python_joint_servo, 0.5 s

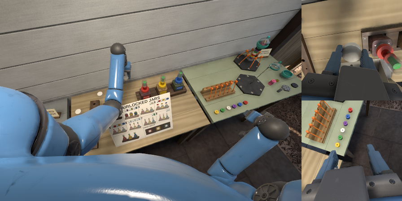R joints 30 -1 138 0 -94 1, 447 -428 317, 58 -34 -74, -52 -86 -1, 68. L joints 11 33 83 0 -112 1, 613 323 236, 6 2 -100, 22 -98 -1, 42. Torso joints 828. Base. Camera 96 16 887, 49 12 -86, 24 -97 0
right.servo_j([0.525, -0.022, 2.403, -0.002, -1.649, 0.021])
right.gripper.move(0.068)
left.servo_j([0.195, 0.571, 1.442, -0.008, -1.951, 0.025])
left.gripper.move(0.042)
torso.move(0.828)
base.move(0.000, 0.000, 0.000)

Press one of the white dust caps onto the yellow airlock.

right.servo_j([0.526, -0.022, 2.404, -0.001, -1.649, 0.021])
left.servo_j([-0.039, 0.702, 1.270, -0.001, -1.936, -0.011])
left.gripper.move(0.032)
